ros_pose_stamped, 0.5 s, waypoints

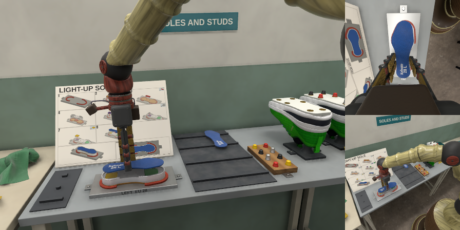R 613 191 878, 0 -1 -100, -96 27 -1, 41. Base. Camera 4 331 1202, 86 -42 -30, -45 -89 -4
pose: {position: {x: 0.6133, y: 0.1909, z: 0.8775}, orientation: {x: 0.605, y: -0.796, z: 0.005, w: 0.002}}
gripper: {position: 0.0414}
base: {forward: 0.0000, left: 0.0000, turn_left: 0.000}

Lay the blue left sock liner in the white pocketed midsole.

pose: {position: {x: 0.6123, y: 0.1944, z: 0.8639}, orientation: {x: 0.596, y: -0.803, z: 0.001, w: -0.001}}
gripper: {position: 0.0382}
